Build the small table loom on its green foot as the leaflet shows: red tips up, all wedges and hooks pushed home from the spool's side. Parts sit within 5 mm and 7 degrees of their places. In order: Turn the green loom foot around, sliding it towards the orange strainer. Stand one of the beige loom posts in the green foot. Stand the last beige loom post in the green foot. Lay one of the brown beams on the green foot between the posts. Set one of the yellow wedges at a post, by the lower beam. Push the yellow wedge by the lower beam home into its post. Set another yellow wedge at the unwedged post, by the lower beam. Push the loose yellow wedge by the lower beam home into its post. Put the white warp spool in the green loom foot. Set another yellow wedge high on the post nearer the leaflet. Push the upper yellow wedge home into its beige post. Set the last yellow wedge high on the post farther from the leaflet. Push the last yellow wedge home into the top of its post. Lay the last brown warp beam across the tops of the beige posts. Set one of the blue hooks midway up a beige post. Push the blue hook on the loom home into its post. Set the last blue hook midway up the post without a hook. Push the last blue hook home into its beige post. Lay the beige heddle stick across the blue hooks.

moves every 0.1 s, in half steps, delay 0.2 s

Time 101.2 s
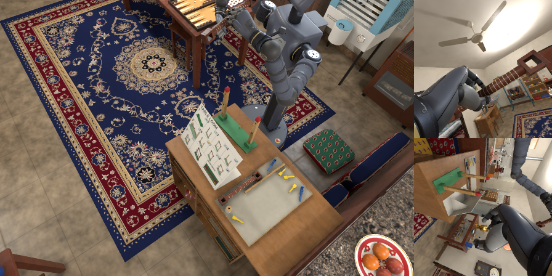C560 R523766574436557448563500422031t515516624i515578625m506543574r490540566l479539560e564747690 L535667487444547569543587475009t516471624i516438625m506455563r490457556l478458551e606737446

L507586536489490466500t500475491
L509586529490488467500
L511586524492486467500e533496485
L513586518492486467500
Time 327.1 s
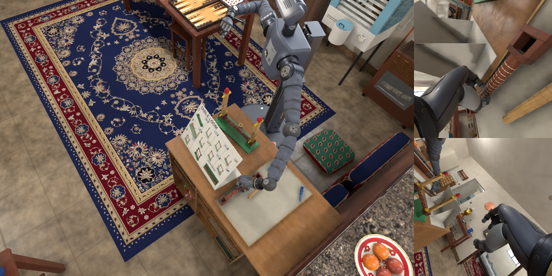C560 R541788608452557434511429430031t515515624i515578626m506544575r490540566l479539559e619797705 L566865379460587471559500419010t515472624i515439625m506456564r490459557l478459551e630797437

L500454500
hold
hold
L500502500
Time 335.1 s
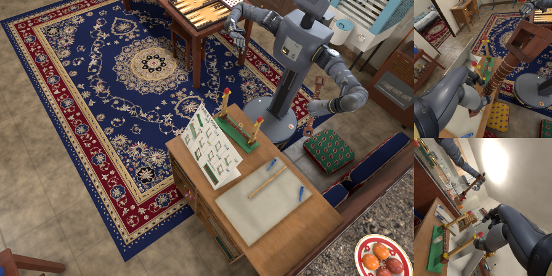C560 R566788572495557418547429448031t515515624i515578626m506544575r490540566l479539559e578798695 L643757445522592532596485478010t518471624i519438625m506455563r490457556l478458551e705755465

L406490555487490480500e427458513
L406502553482488480500t503473490e424462517
L405510552478486481500
L408516548476484485500
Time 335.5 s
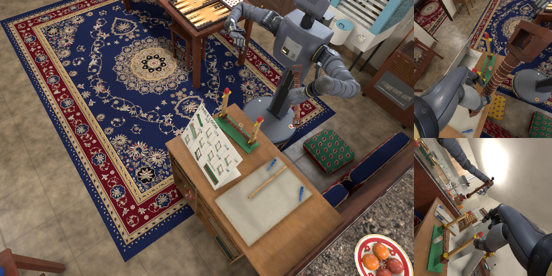C560 R566788572495557418547429448031t515515624i515578626m506544575r490540566l479539559e578798695 L623753457536590526593467487010t518471624i519438626m506455563r490457556l478458551e690745467

L410522545472482486500
L416528542469480490500
L421530540469480494500e445476529
L430532534470480496500e450480529
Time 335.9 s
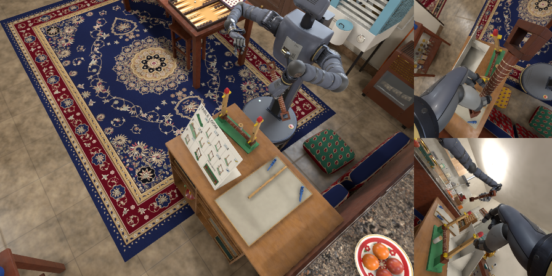C560 R566788572495557418547429448031t515515624i515578626m506544575r490540566l479539559e578798695 L603757467544589513589455507010t519471624i519438626m506455563r490457556l478458551e674740471

L437532531469480499500e451484528
L443532525470480502500e461486526
L451530522469480505500
L455530518470480507500
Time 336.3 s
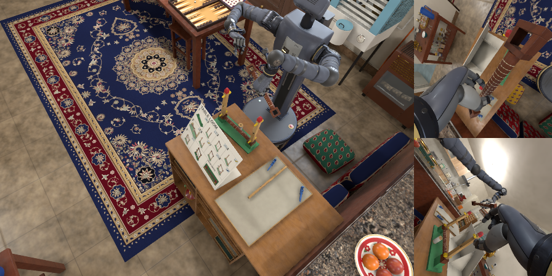C560 R566788572495557418547429448031t515515624i515578626m506544575r490540566l479539559e578798695 L587763473546589499585457531010t519472624i519438626m506455563r490457556l478458551e662736477

L461528515469482509500
L466528513469482509500
L470526511470482511500
L475526507471484513500
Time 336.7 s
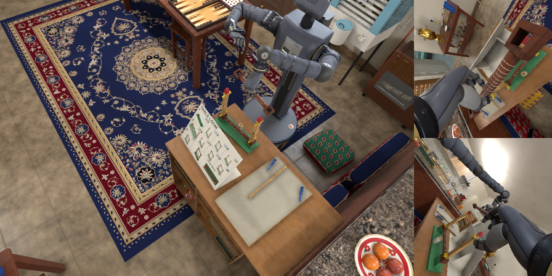C560 R566788572495557418547429448031t515515624i515578626m506544575r490540566l479539559e578798695 L577770477542589484580471552010t519472624i519438625m506455563r490457556l478458551e655735482

L477528504472486515500
L480534500481490511500
L480538494490494507500
L482536490
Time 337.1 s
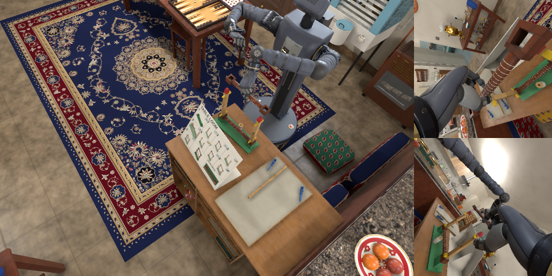C560 R566788572495557418547429448031t515515624i515578626m506544575r490540566l479539559e578798695 L571776478536588470575492565010t519472624i519438625m506455563r490457556l478458551e651734485

L487528491
L496516495
hold
hold
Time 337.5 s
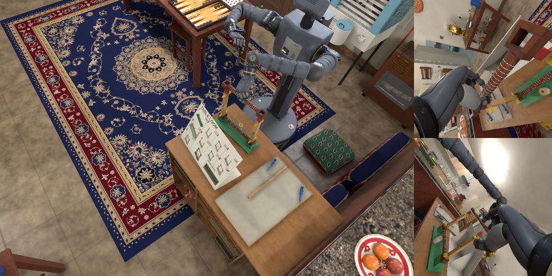C560 R565788572496557418547429448031t515515624i515578626m506544575r490540566l479539559e578798695 L568782476535588468574495567010t519472624i519438625m506455563r490457556l478458551e648738486

hold
hold
L503508497498504495500
L504516494498506490500
L503528497499504492500
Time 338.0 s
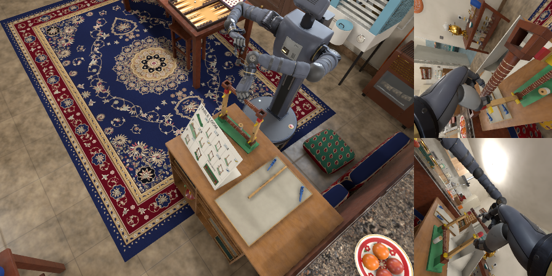C560 R566788572496557418547429448031t515515624i515578626m506544575r490540566l479539559e578798695 L568782476535588468574495567010t519472624i519438625m506455563r490457556l478458551e647738485

L502536499
L500536500
L500530500
L502518499
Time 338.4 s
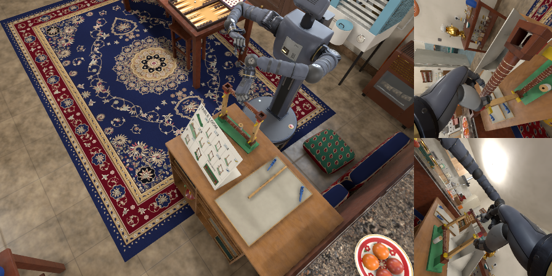C560 R566788572495557418547429448031t515515624i515578626m506544575r490540566l479539559e578798695 L569788475538586466576492565010t519472624i519438625m506455563r490457556l478458551e647741485

hold
L501502502
hold
hold
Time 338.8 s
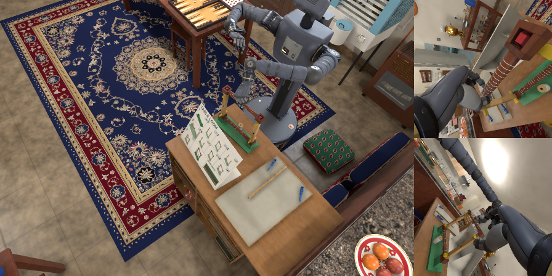C560 R566788572496557418547429448031t515515624i515578626m506544575r490540566l479539559e578798695 L569792475538586466576492565010t519472624i519438625m506455563r490457556l478458551e646743484

hold
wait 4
L500514500
L500526500
L500528500
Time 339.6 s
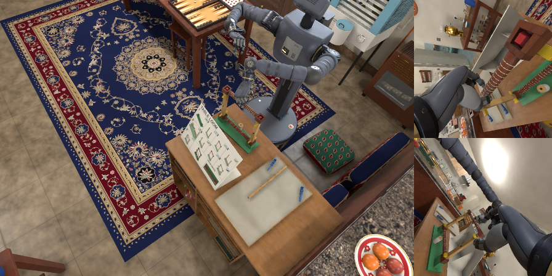C560 R566788572496557418547429448031t515515624i515578626m506544575r490540566l479539559e578798695 L569792475538586466576492565010t519472624i519438625m506455563r490457556l478458551e646743484

L500522500
L500514500
hold
hold
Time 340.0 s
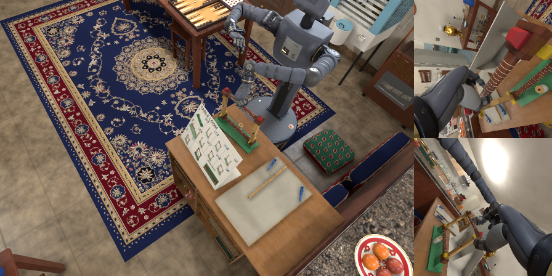C560 R566788572496557418547429448031t515515624i515578626m506544575r490540566l479539559e578798695 L568797475539586466576492565010t519472624i519438625m506455563r490457556l478458551e646745483

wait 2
Lt501486496i500513496
Lt501500500i500501500
Lt500502500i500499500
Lt500502500i501497500
L502504499t500503500i501496500
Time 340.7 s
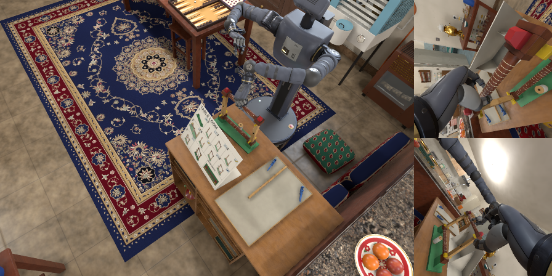C560 R566788572496557418547429448031t515515624i515578626m506544575r490540566l479539559e578798695 L568797475538586466576492565011t519472624i519438626m506455563r490457556l478458551e646746483

Lt499507500i500491500m500501503r500501502l500501501
Lt498506500i498492500m500501507r500502506l501503503
Lt497504500i497494500m500502507r500501504l500501504
Lt497501500i497498500m500501507r500501503l500501503
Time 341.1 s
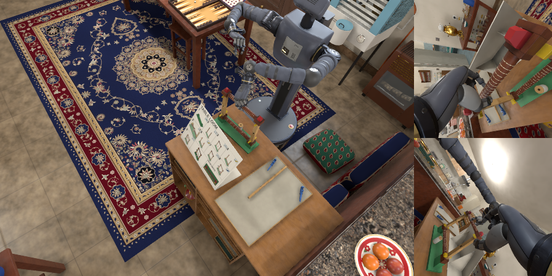C560 R566788572496557418547429448031t515515624i515578626m506544575r490540566l479539559e578798695 L569797475538586466576492565017t519477625i520433626m506455563r490458556l478458551e646746483

Lm500500505r500501505l500501505
hold
Lt499499500i499500500r500500504l501500504
Lm500500501l501500502
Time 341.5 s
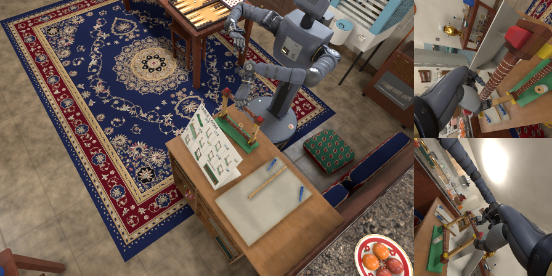C560 R566788572496557418547429448031t515515624i515578626m506544575r490540566l479539559e578798695 L569797475538586466576492565023t516480625i516427626m506457572r490460561l478460555e646746483

Lr500500501
Lr500500501
R491502504 L501496502t500498500i500503500
R474500510 L504488505t501491498i501510498m500500499r500500499l500500499
R456500513499500498500 L508476507t500496500i500505500m500499500r500500501l500499500
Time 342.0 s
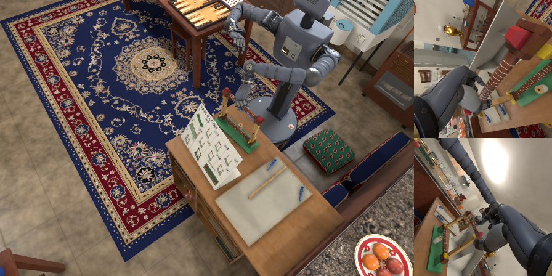C560 R566788572496557418547429448031t515515624i515578626m506544575r490540566l479539559e578798695 L569797475538586466576492565023t515480625i515427626m506457574r490460566l479461559e646746483

R439502514498502496500 L511464510t500493499i500508498r500500499
R438506508497508488500 L522468519t501486497i502514496m500500497r500500497l500499498e516470502
R454508496492512477500 L535482530t499501500i499498500m500500501r500499500l500501500e522470499
R474510485489516470500 L552490542r500500501l500501501
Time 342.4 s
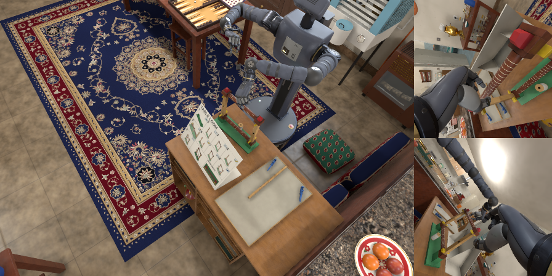C560 R556788575496557418546428448031t515515624i515578626m506544575r490540566l479539559e577799694 L570792476538586466576492565014t515474624i516434625m507456574r490460566l479461559e647743483

R485512476488516468500 L569492552l500500501
R492514468488514468500 L586498549t500504501l501500501
R500516461488514468500 L595510536i500499500e555486475
R510518454488514468500 L597524511499502498500e567492470
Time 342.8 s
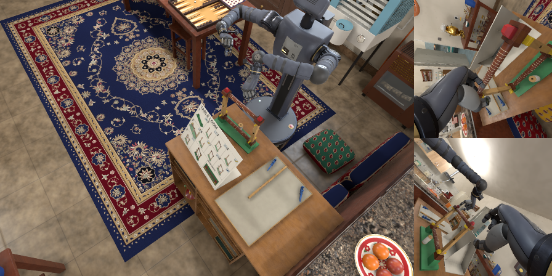C560 R549789572499551414524417450031t515515624i515578626m506544575r490540566l479539559e577802693 L581788485538586466576492565014t515474624i515433625m507456575r490460566l478461559e654738481

R517520446488512468500 L596538483497508499500e581508461
R520522443488510468500 L588548462497514499500e592522456
R525522438489508466500 L580552449496518500500e600530459
R528524435491508465500 L574554440495520498500e605536466
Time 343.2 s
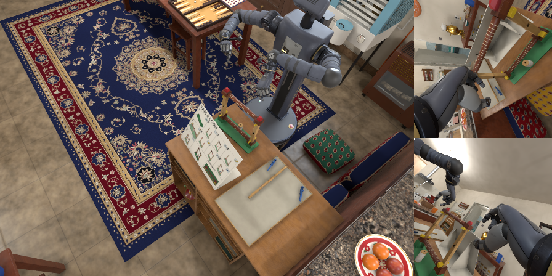C560 R550793562502543410498410457031t515515624i515578626m506544575r490540566l479539559e576809688 L602793488537585463578494562016t515475624i515432625m507456575r490460566l479461560e668738474

R530526434491506465500 L570554436495520498500e611542474
R533526432491504465500 L565552431494518501500e615546483
R534526430492504467500 L561552426494518501500e615552492
R533526428493502466500 L558550424494520501500e618552504
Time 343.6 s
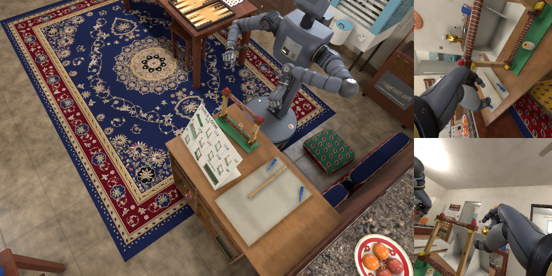C560 R556797547507534406471411465031t515515624i515578626m506544575r490540566l479539559e575823676 L618804475531584455586495550016t515475624i515432625m507456575r490460566l479461560e691746466

R533526426494500463500 L554550421494520501500e612552515
R533526426494498463500 L549548419494518501500e607550522
R533528426497496464500 L546546416494518501500e594546528
R531528427500494465500 L545546414494518501500e580540532
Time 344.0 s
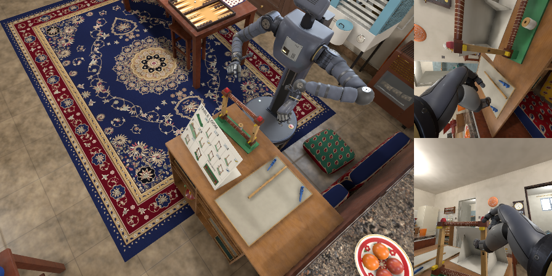C560 R564802531514525404447420471031t515515624i515578626m506544575r490540566l479539559e578837659 L631815458523581447593498537016t515475624i515432625m507456575r490460566l479461560e717758466

R529528428500494465500 L544546412494518501500e571538532
R527528429501492464500 L539544412494518501500
R524528428504490465500 L539542410494518501500
R522530427507488466500 L536542409494518501500
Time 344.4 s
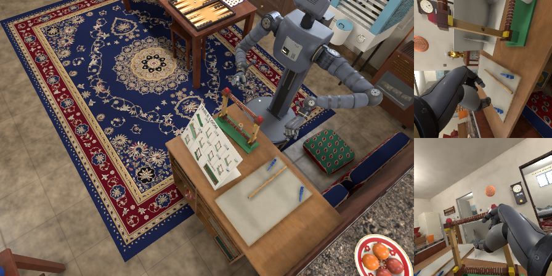C560 R572808514524518405428437470031t515515624i515578626m506544575r490540566l479539559e583846641 L641824439515579441597499524016t515475624i515432625m507456575r490460566l479461560e735768473

R518530428509486467500 L536544409494520501500
R516528429510484469500 L534544410495520502500
R514530428514482472500 L531544409495520502500
R510526440514484478500 L525536425494518501500
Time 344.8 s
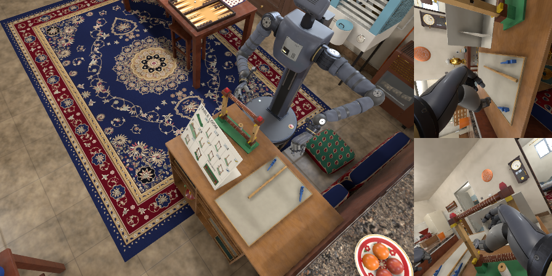C560 R577813498537514408418459460031t515515624i515578626m506544575r490540566l479539559e583846626 L649834418507576435599500510016t515475624i515432625m507456575r490460566l479461560e741771476

R504518461512490488500 L516524449494512501500e488502492
R503512477510494493500 L510516469496510500500e490504493
R503510481508494494500 L509514476497508499500e492502493
R503508481506494495500 L508512474496508502500e490502493
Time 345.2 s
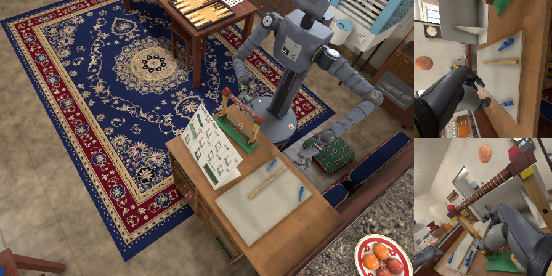C560 R580818485550515415418477448031t515515624i515578626m506544575r490540566l479539559e575841616 L654841401498574432600501498016t515475624i515432625m507456575r490460566l479461560e737772474

R502510479506494495500e486484489 L509516472498508501500e494510496
R503512477509494496500e470468478 L511518471497508499500
R506512473512492497500e459460472 L511520471496510500500
R502514471513492499500e462458469 L511522466496512500500
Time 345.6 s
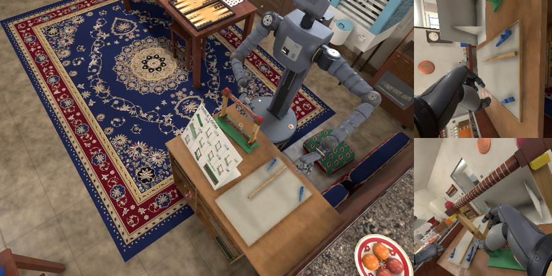C560 R581820481554517418419484443031t515515624i515578626m506544575r490540566l479539559e571837611 L656843395494572431600501492016t515475624i515432625m507456575r490460566l479461560e735773473

R502514471514492498500 L513526466496514500500
R503514468514492498500 L512526464494516501500
R505518463519492503500 L511530466494518501500
R510522454528492509500 L509538472494520501500
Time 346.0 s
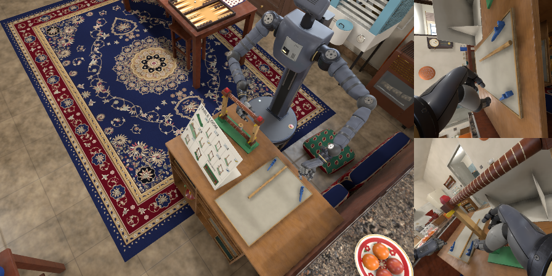C560 R582823474560524423423492437031t515515624i515578626m506544575r490540566l479539559e563829605 L659848388488570430599500484016t515475624i515432625m507456575r490460566l479461560e732780472

R511524451533494514500 L508542479494516501500e472546497
R510524454531498519500 L504540489e483538501
R512522459525502522500 L504528498e495520502
R517522464517504519500 L500510500
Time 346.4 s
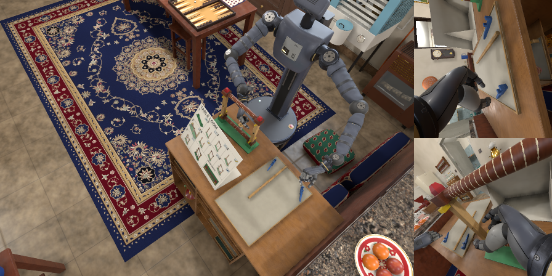C560 R584828465562541433426500432031t515515624i515578626m506544575r490540566l479539559e558815593 L660855382478567429596500471016t515475624i515432625m507456575r490460566l479461560e726790471

R515522469509504511500
R513522475504502505500
R507516481
R503508492
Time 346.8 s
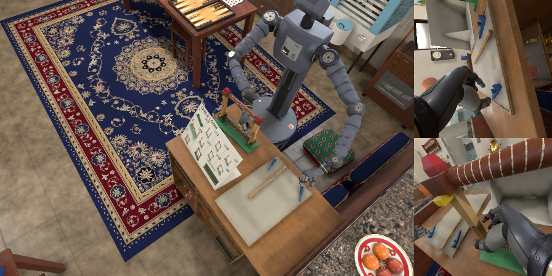C560 R587833457554557438425500434031t515515624i515578626m506544575r490540566l479539559e562810582 L661859382478567429595500470016t515475624i515432625m507456575r490460566l479461560e725793471

hold
hold
hold
L500518500
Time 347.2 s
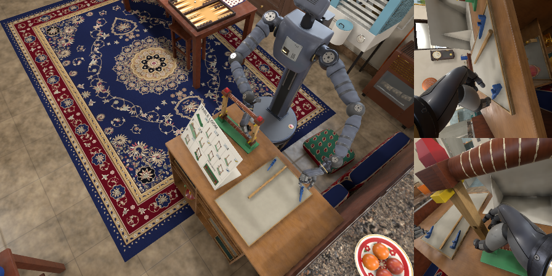C560 R588835454554558439425500434031t515515624i515578626m506544575r490540566l479539559e564810579 L661859382478567429595500470016t515475624i515432625m507456575r490460566l479461560e725793471

L500536500
L498542501e486534504
L499538498e485534507
L500528500e491522504
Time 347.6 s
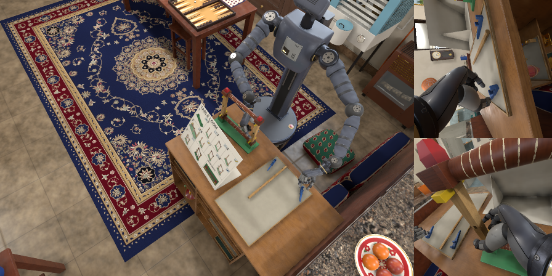C560 R588835454554558439425500434031t515515624i515578626m506544575r490540566l479539559e564810579 L661862382478567429595500470016t515475624i515432625m507456575r490460566l479461560e723795471

L500516500
hold
hold
hold
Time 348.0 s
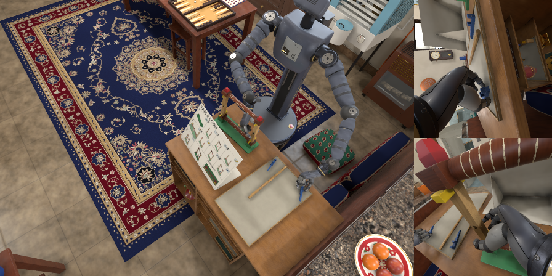C560 R588835454554558439425500434031t515515624i515578626m506544575r490540566l479539559e564810579 L660868382478567429595500470016t515475624i515432625m507456575r490460566l479461560e720802472

L500502500t500495500i500504500
hold
Lt500495500i500504500
Lt500495500i500504500
Lt500496500i500504500
